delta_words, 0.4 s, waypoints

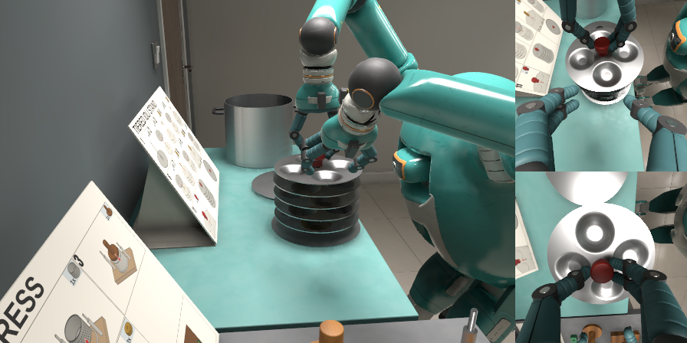R 122 298 882, 2 100 2, 100 -2 7, 24, tips 0 -21 145, 12 19 146, -12 21 146. L 133 284 757, -11 75 65, 99 11 5, 64, tips 0 41 145, 12 -40 147, -12 -40 147. Base. Camera 1356, -1 36 93, 100 2 0

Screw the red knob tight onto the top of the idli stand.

R right 2 down 2 near 1 tipaway 1 cw 41 tipleft 1 close 15t500508498i500493498m500492498 L right 0 open 1t500500500i500500500m500500500
